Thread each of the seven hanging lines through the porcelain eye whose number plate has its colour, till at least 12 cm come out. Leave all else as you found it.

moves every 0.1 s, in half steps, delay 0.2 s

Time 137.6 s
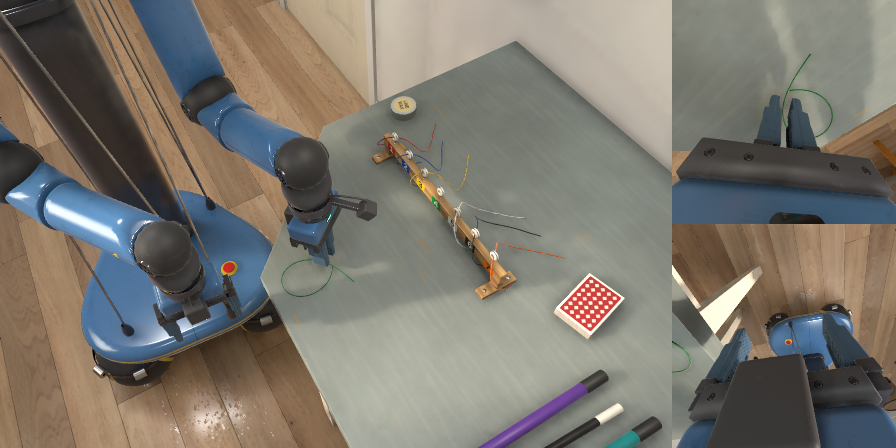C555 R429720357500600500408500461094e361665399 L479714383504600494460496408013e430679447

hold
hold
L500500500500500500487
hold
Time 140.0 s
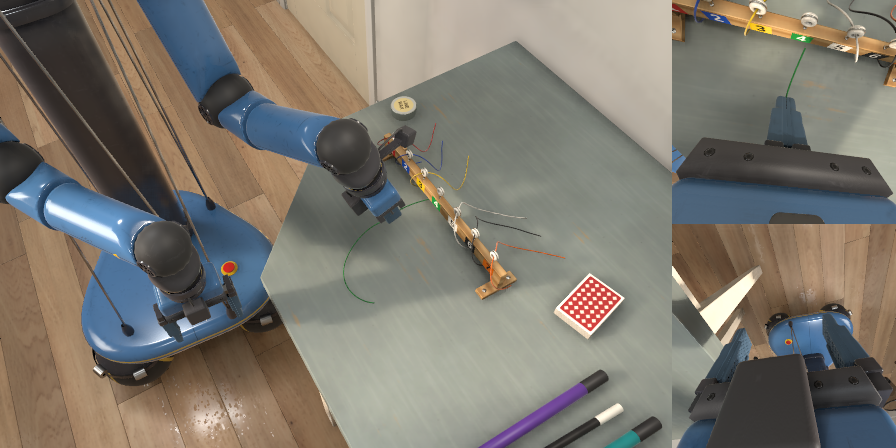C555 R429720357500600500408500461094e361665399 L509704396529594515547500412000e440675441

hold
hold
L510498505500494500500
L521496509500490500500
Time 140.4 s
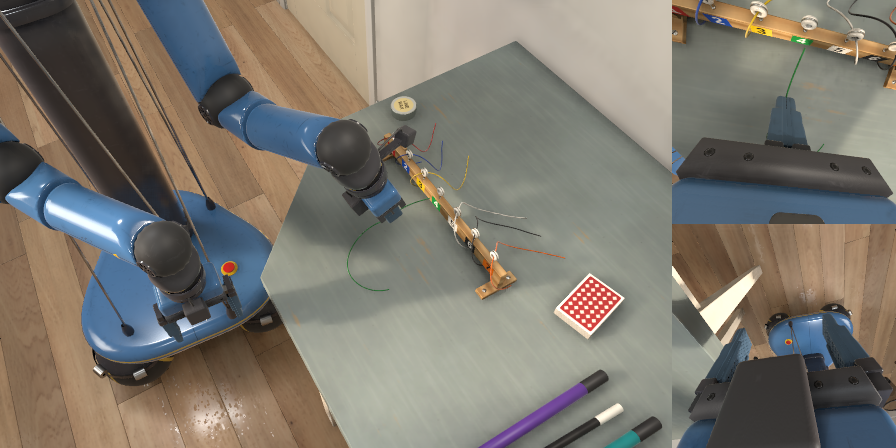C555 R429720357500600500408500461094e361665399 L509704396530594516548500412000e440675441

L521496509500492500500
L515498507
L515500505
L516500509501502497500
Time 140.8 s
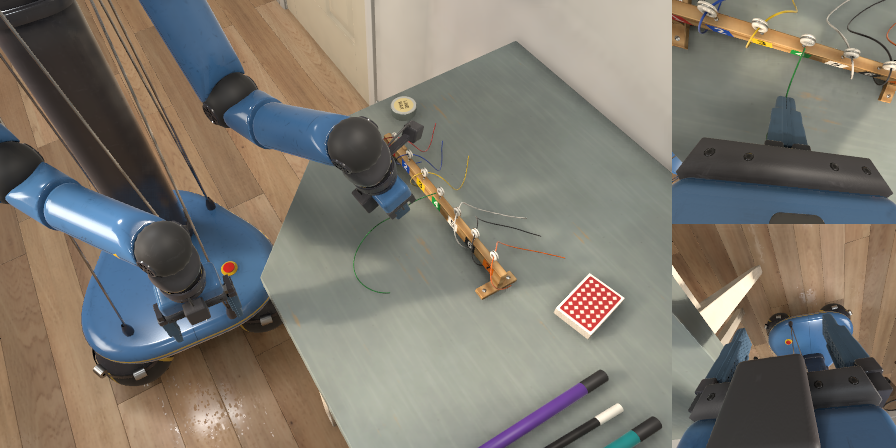C555 R429720357500600500408500461094e361665399 L513704397529594518552500415000e442674441

L523502515505512492500
L527506522509524484500
L530504523509532478500
L532502518508532476500
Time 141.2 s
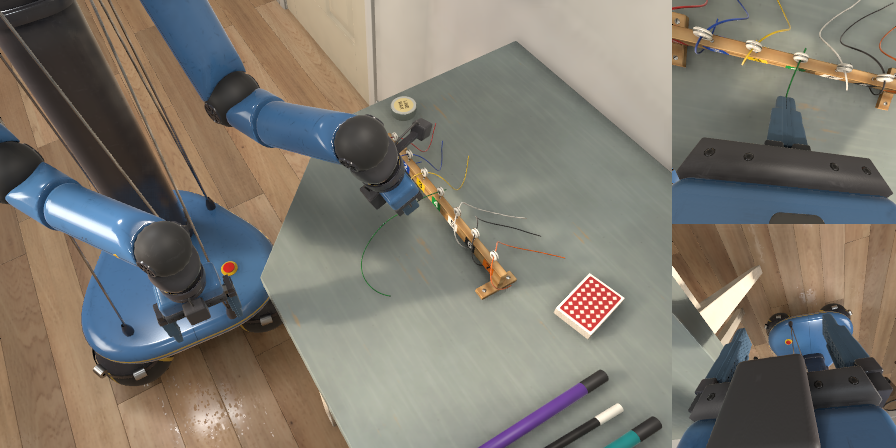C555 R429720357500600500408500461094e361665399 L518704400534592518547500412000e443674441

L530498512509530478500
L525494510506524481500
L515496505502514489500
hold
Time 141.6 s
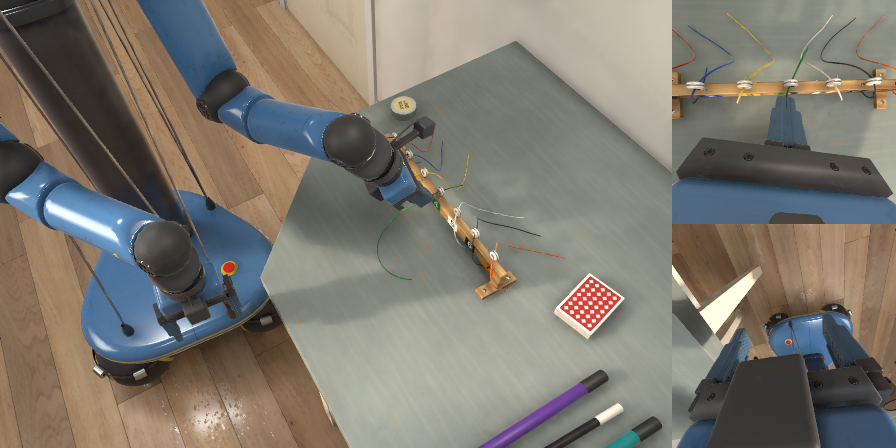C555 R429720357500600500408500461094e361665399 L524704403553584514525500403000e437677447

L500498500
hold
L500500500500500500540
L500500500500500500540
L500498500500500500540
L498498501500500500540
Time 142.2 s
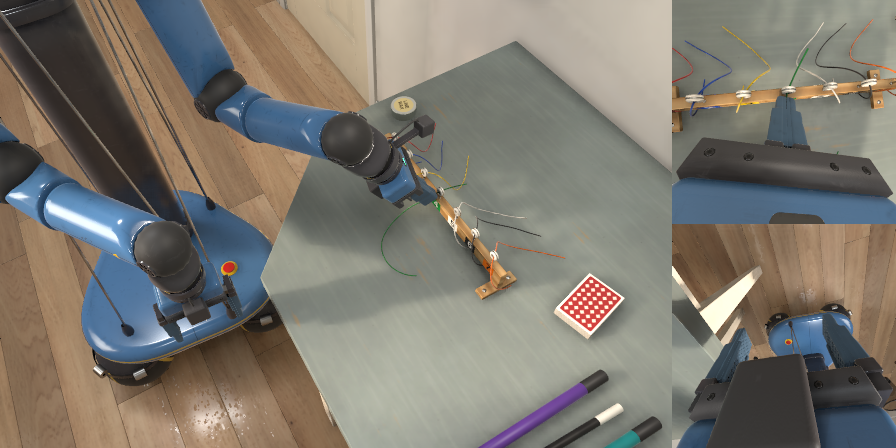C555 R429720357500600500408500461094e361665399 L526704404556582512521500402000e436678449

L498500501500500500532
L500500500
hold
hold
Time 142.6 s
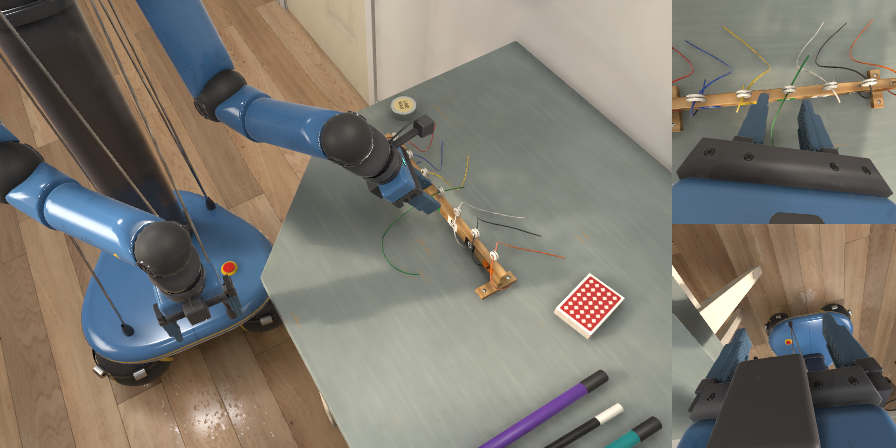C555 R429720357500600500408500461094e361665399 L525704404556582512521500402042e436678449

L503498501499498503500
L514492503497490510500
L525486505494482517500
L530486506492478520500
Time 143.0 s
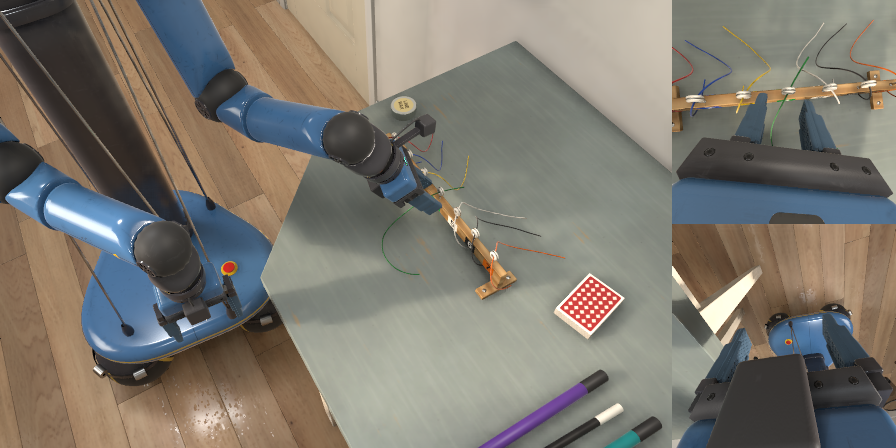C555 R429720357500600500408500461094e361665399 L526704404554583512523500403042e436678448

L530490506493476522500
L530494506491478522500
L528494507492480520500
L517496505496486512500
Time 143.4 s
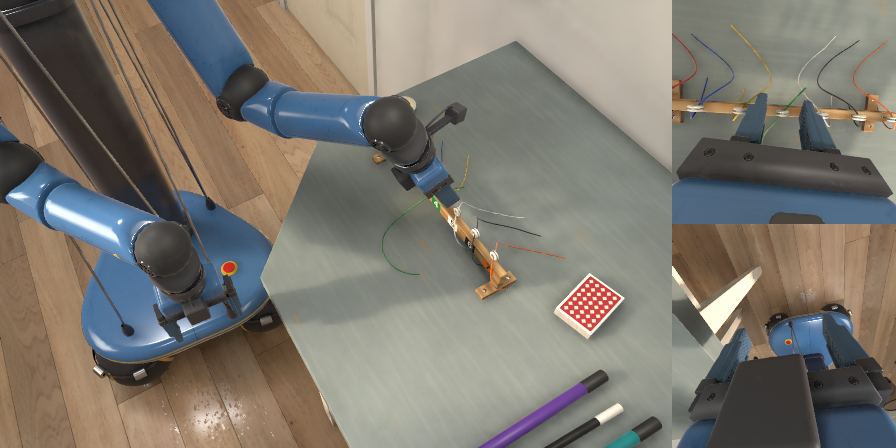C555 R429720357500600500408500461094e361665399 L533702405538591516539500408042e448672443

hold
hold
hold
hold
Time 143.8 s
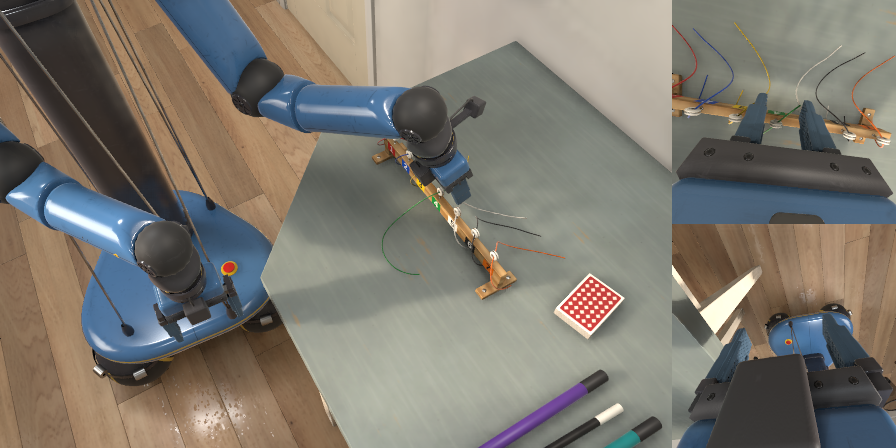C555 R429720357500600500408500461094e361665399 L536701406530594516546500411042e455668440

L503500497500500500480
L504500492500500500460
L502498495500500500460
L501498497500500500460
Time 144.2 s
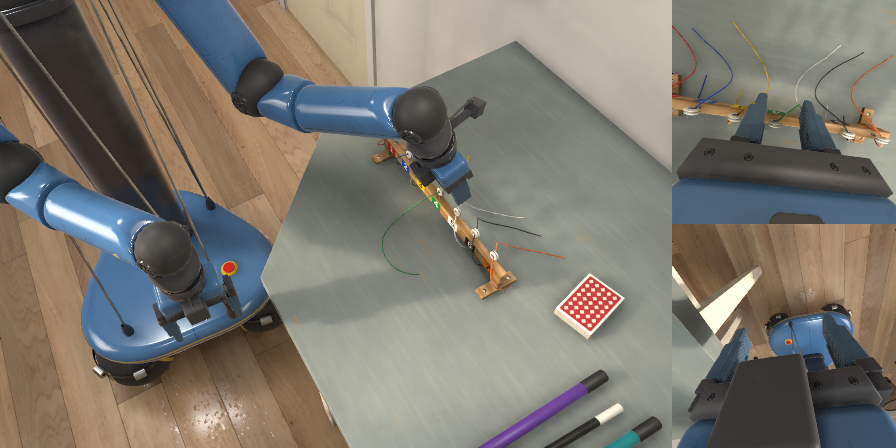C555 R429720357500600500408500461094e361665399 L536701406530594516546500411042e455668440

L500500500
L500500500500500500469
hold
hold
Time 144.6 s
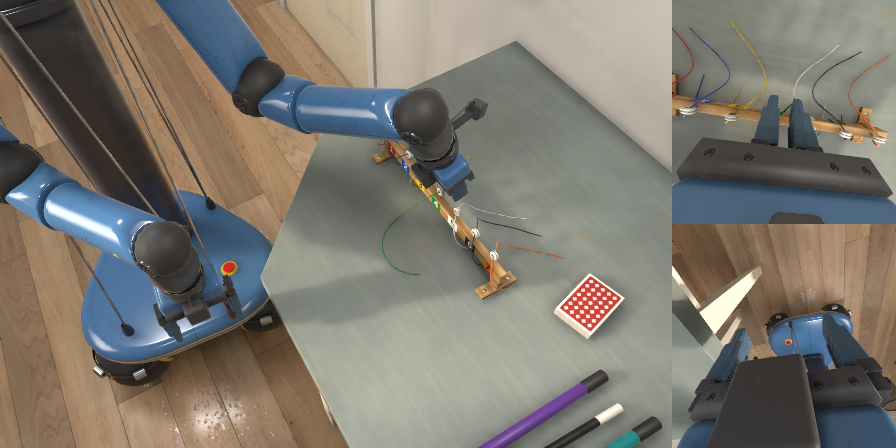C555 R429720357500600500408500461094e361665399 L536701405530594516546500411010e456667439

hold
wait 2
L501500504
L515500512
L533502520
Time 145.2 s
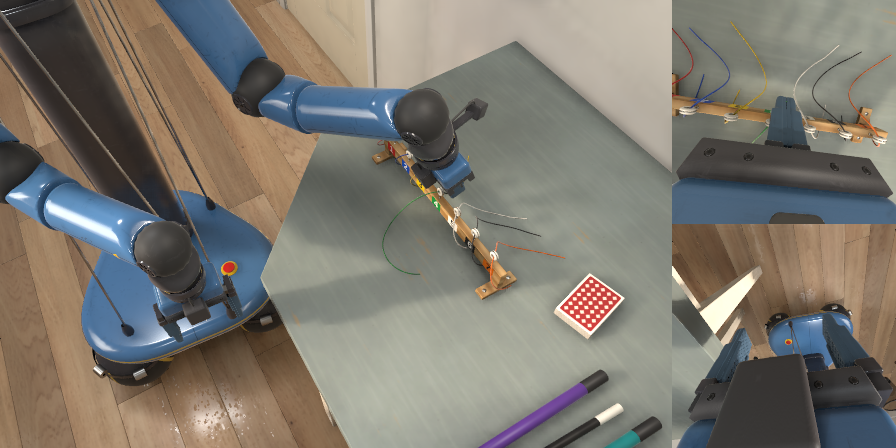C555 R429720357500600500408500461094e361665399 L537701405530594516546500411000e456667439

L552512532
L563524543
L566530546
L563534545
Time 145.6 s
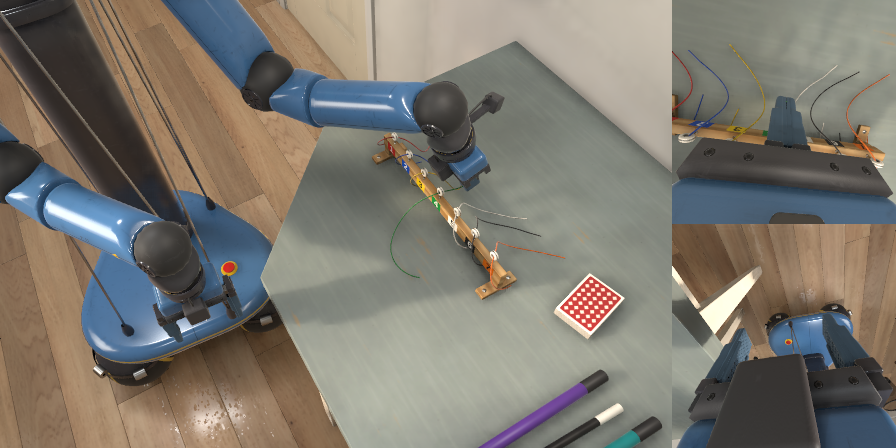C555 R429720357500600500408500461094e361665399 L545703410530594516546500411000e460665440

L560534540
L553530534499502498534
L539520524
L525510516
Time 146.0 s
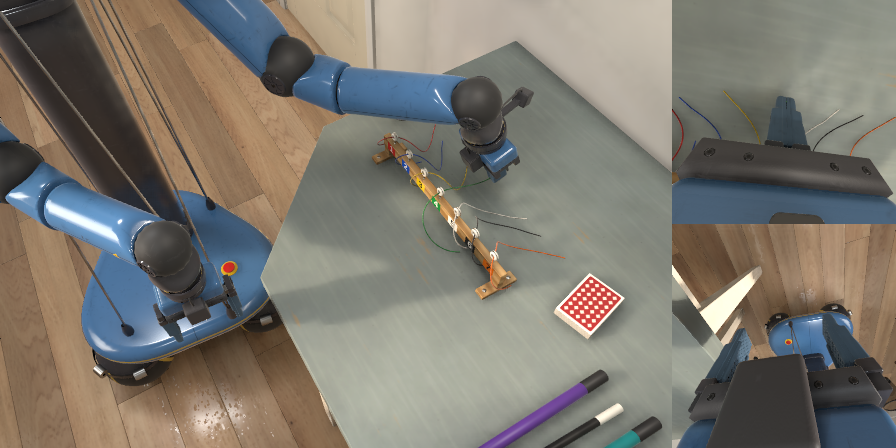C555 R429720357500600500408500461094e361665399 L559711419530594516546501411000e468660443

L515500507
L508498504
hold
L501498502
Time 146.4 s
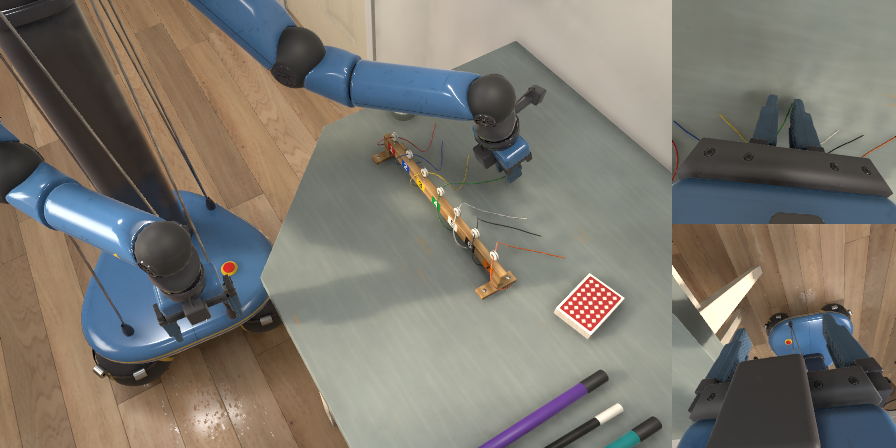C555 R429720357500600500408500461094e361665399 L565713422530594516545500411026e473657444

hold
hold
hold
hold
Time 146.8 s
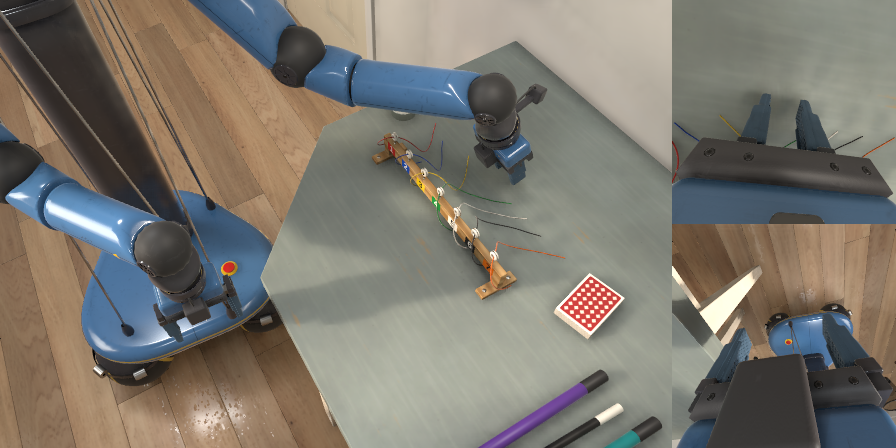C555 R429720357500600500408500461094e361665399 L565713423530594516546500411034e473656444

L499496498
L495476498499500498500
L490452495498502494500
L476432487497506491500
L461420480494508489500
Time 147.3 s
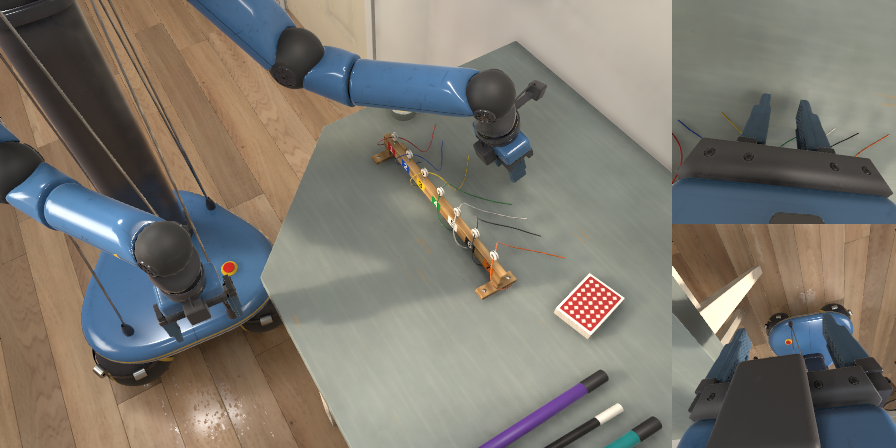C555 R429720357500600500408500461094e361665399 L564709422532594515545499411034e472657444

L450416474494508489500
L442420470497508491526
L437426468498508488500
L434430465496506489500
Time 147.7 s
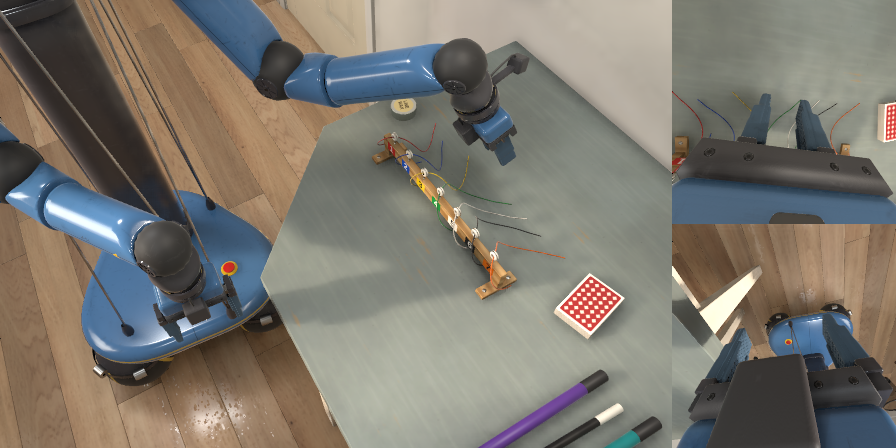C555 R429720357500600500408500461094e361665399 L555692418540591509540492409034e465664445

L430434462496506489500
L430436462496508489500
L434442465497508491500
L439450467498506490500
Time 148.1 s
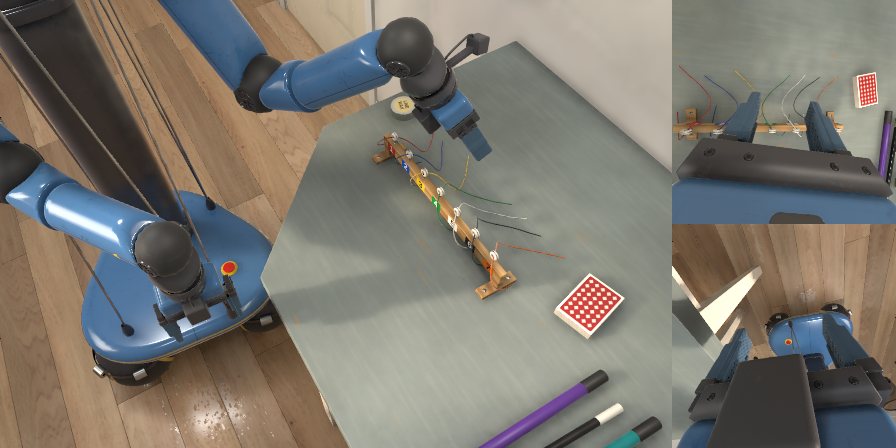C555 R429720357500600500408500461094e361665399 L540676410549587504534485407060e456669443

L455466476499504492500
L473480484498504494500
L489492493
hold
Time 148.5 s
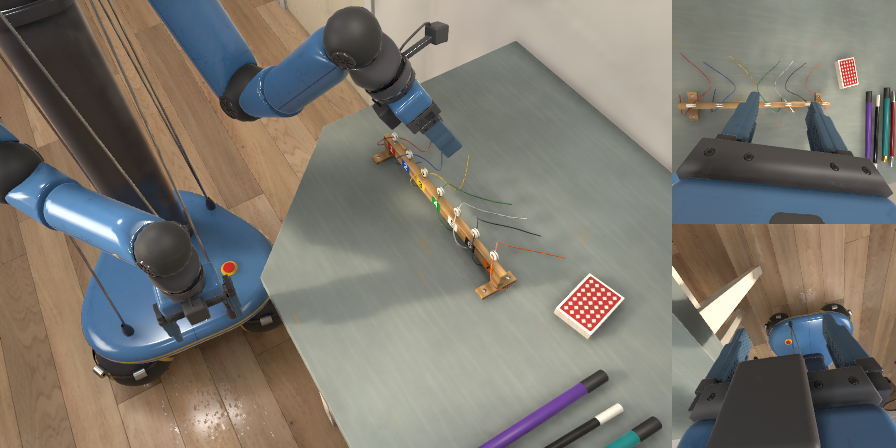C555 R429720357500600500408500461094e361665399 L529667404555583500528481406060e450671441

L500500500
hold
hold
hold
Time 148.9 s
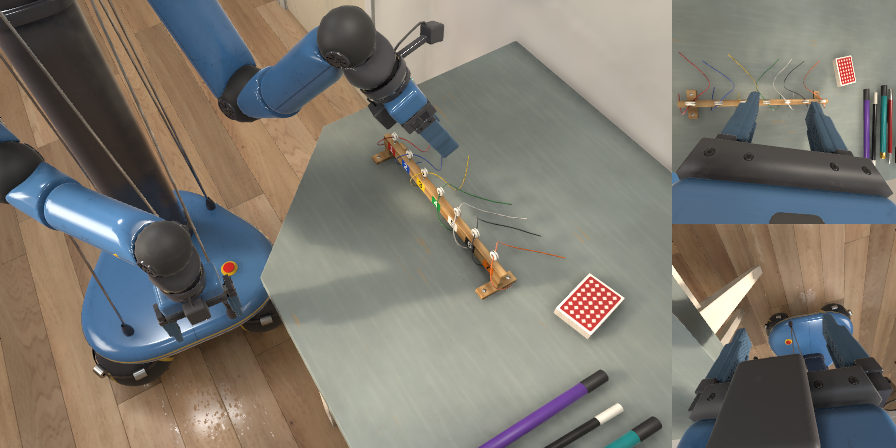C555 R429720357500600500408500461094e361665399 L528666404556583499528481406060e449671441

hold
hold
hold
hold
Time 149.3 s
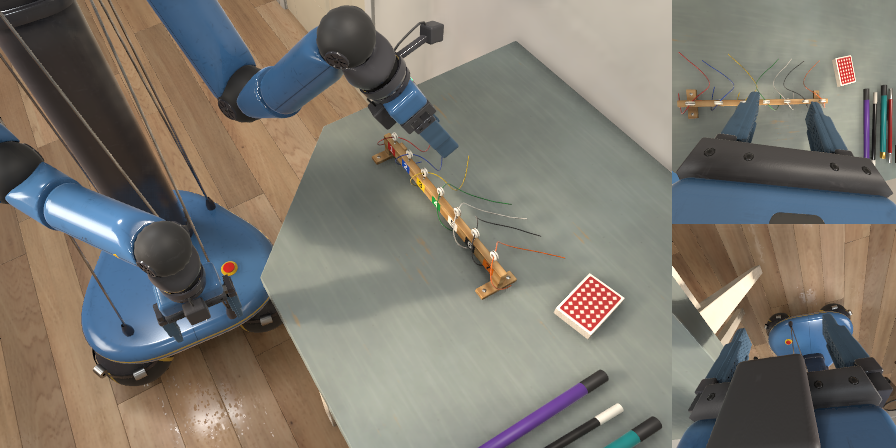C555 R429720357500600500408500461094e361665399 L528666403556583499528481406060e449671441

hold
hold
hold
hold
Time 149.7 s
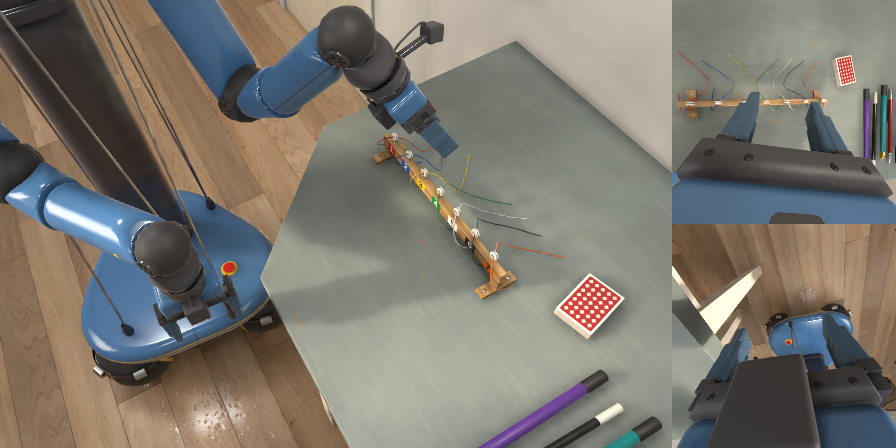C555 R429720357500600500408500461094e361665399 L528666403556583499528481406060e449671441

done
